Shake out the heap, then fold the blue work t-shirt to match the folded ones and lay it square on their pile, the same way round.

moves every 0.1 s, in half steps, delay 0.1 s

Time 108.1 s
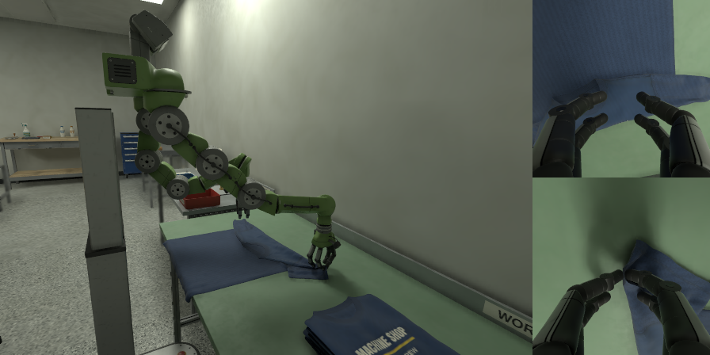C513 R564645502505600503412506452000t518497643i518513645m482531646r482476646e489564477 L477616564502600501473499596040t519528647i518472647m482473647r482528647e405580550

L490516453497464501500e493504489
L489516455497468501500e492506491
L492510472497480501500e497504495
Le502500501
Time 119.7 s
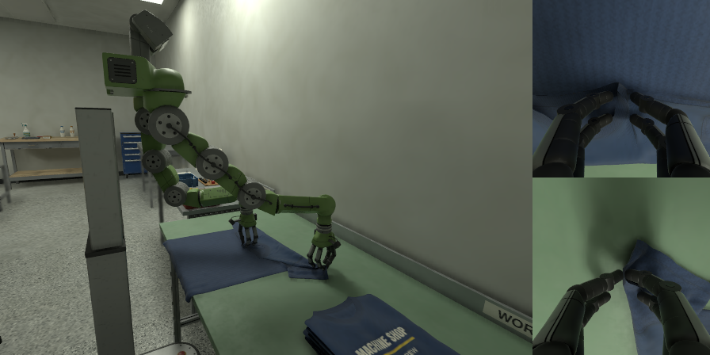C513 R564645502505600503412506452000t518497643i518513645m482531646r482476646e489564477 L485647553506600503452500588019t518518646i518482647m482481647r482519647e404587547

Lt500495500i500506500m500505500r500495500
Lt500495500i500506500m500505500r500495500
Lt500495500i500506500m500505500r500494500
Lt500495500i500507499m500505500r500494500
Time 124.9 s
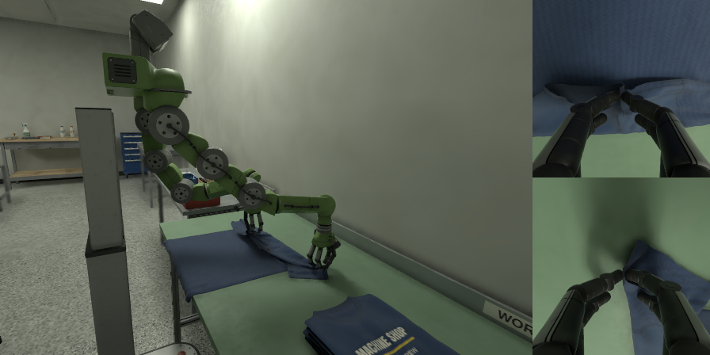C513 R564645502505600503412506452000t518497643i518513645m482531646r482476646e489564477 L490632557506600503452500588000t518507647i518492648m482471647r482529647e412584548

L524460522
L524462524503500499500
L528462526503500497500
L528468526
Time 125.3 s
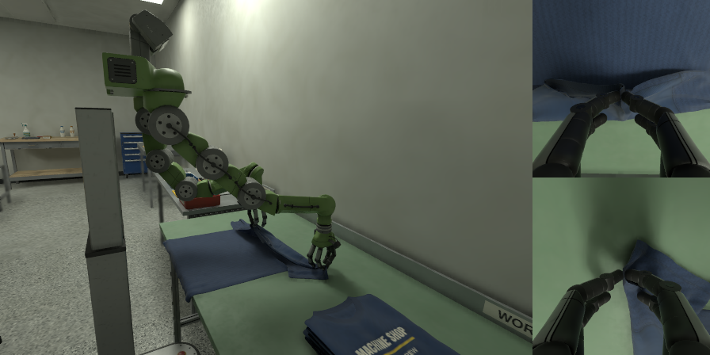C513 R564645502505600503412506452000t518497643i518513645m482531646r482476646e489564477 L496623562508600505452500588000t518507647i518492648m482471647r482529647e418580550

L529470526501500498500
L531472527501500498500
L533476527
L533478527
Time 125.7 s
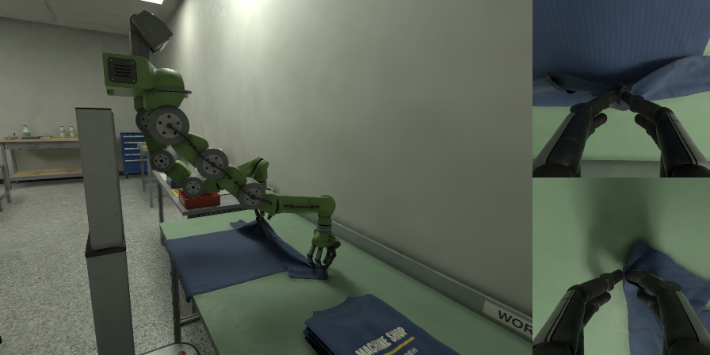C513 R564645502505600503412506452000t518497643i518513645m482531646r482476646e489564477 L504617568509599505452500588000t518507647i518492648m482471647r482529647e425576553

L535480528
L537482529
L537484529
L534486525
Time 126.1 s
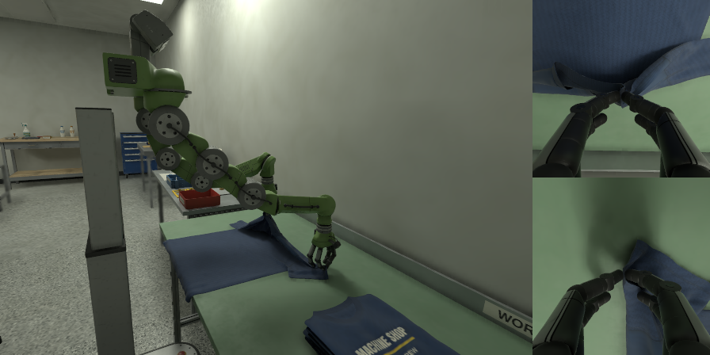C513 R564645502505600503412506452000t518497643i518513645m482531646r482476646e489564477 L512614574509599505452500588000t518507647i518492648m482471647r482529647e434570556

L520490517
hold
hold
L496498499501500498500
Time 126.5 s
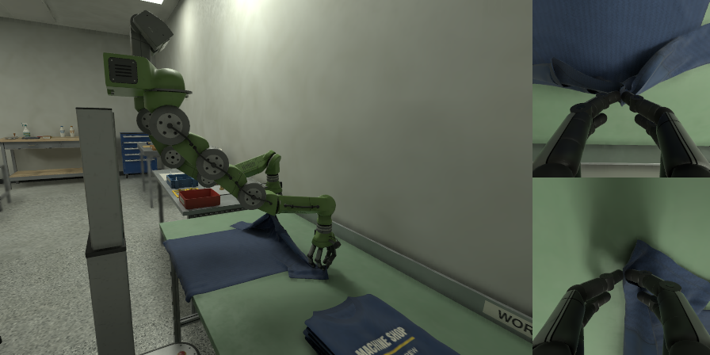C513 R564645502505600503412505452000t518497643i518513645m482531646r482476646e489564477 L516613577509599505452500588000t518507647i518492648m482471647r482529647e436568557

hold
hold
hold
hold
hold
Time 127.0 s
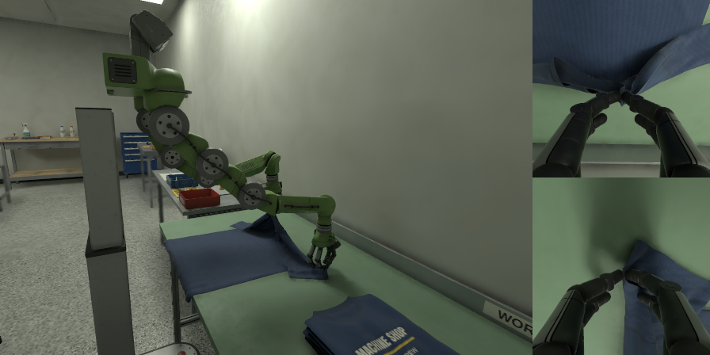C513 R564645502505600503412506453000t518497643i518513645m482531646r482476646e489564477 L516613577510599505452500588000t518507647i518492648m482471647r482529647e436568557

R496496499e502506501 Le506502502
Re502516501 L496496501e508508502
Re500520500 Le508512502
R497494501e501522503 Le510512503
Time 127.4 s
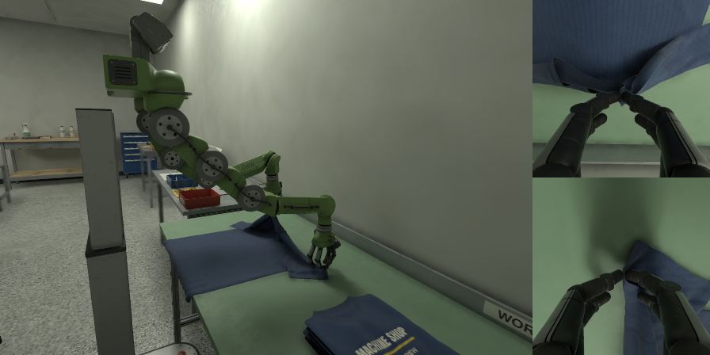C513 R564645502505600503412506453000t518497643i518513645m482531646r482476646e488568477 L516613577510599505452500588000t518507647i518492648m482471647r482529647e437570557

Re501526503 Le510514503
Re502530501 L498498499e510516503
Re502534501 Le511518504
Re504536501 Le511520504
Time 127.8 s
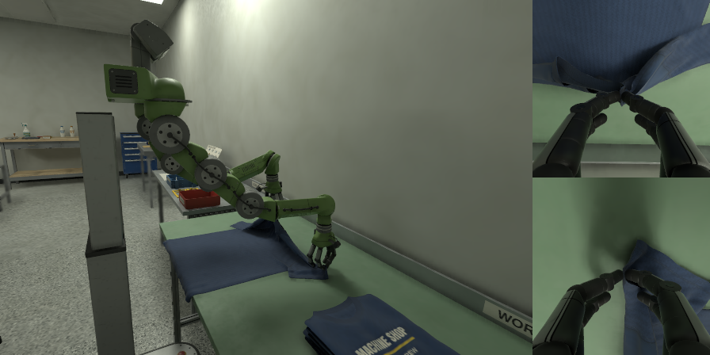C513 R564644502505600503412506453000t518497643i518513645m482531646r482476646e487576477 L516612577510599505452500588000t518507647i518492648m482471647r482529647e438574558

Re504536501 Le511520504
Re506534502 Le511518504
Re506532502 Le511518504
Re508530502 Le511516504
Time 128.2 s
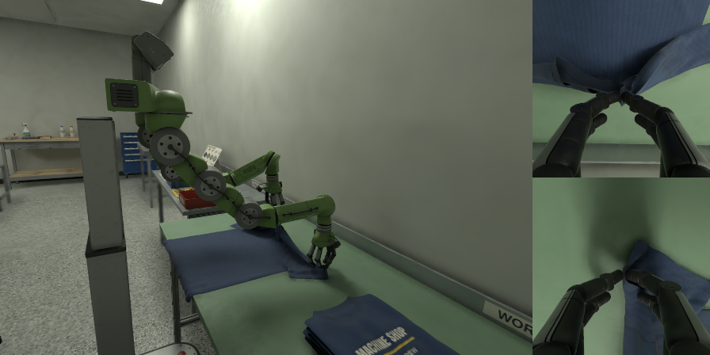C513 R564644502505600503412506452000t518497643i518513645m482531646r482476646e487584477 L516612577510599505452500588000t518507647i518492648m482471647r482529647e440579558

Re508528502 Le511514504
R498496499e510526503 Le510514503
Re510524503 Le510512503
Re510522503 Le510510503
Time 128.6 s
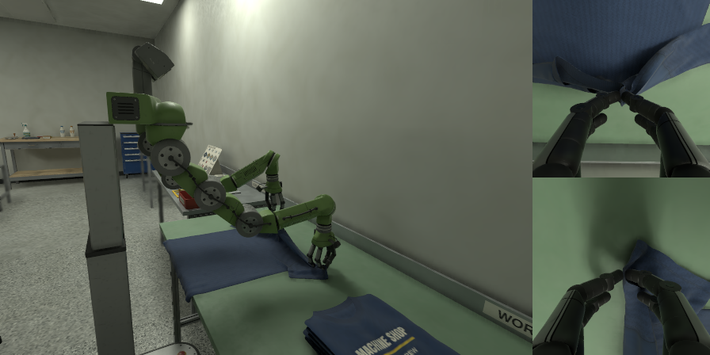C513 R564644502505600503412506452000t518497643i518513645m482531646r482476646e487591477 L516612577510599505452500588000t518507647i518492648m482471647r482529647e441582558

Re510522503 Le508508502
Re510522503 Le508508502
Re510520503 Le508508502
R498500499e510518503 Le508508502
